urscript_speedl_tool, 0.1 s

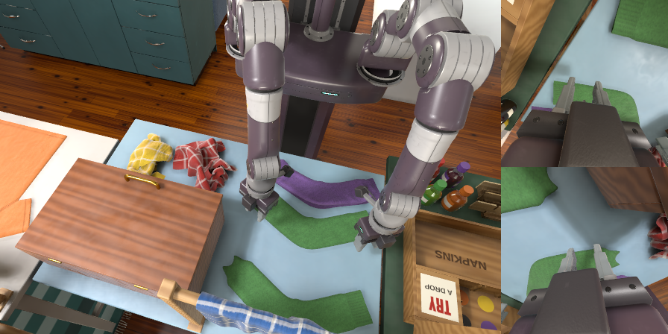R 26 784 362, -4 100 -4, -71 0 70, 36. L 317 782 270, 1 100 -6, -98 0 -22, 36. Base. Camera 1657, 1 84 55, 100 -1 0

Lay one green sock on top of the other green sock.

speedl(in_tool([0.168, -0.082, 0.008, -0.01, 0.13, 0.00]), a=5) # right
rq_move(158) # right
speedl(in_tool([0.165, 0.088, 0.009, -0.02, 0.12, 0.00]), a=5) # left
rq_move(157) # left
set_base([0.000, 0.000, 0.00])
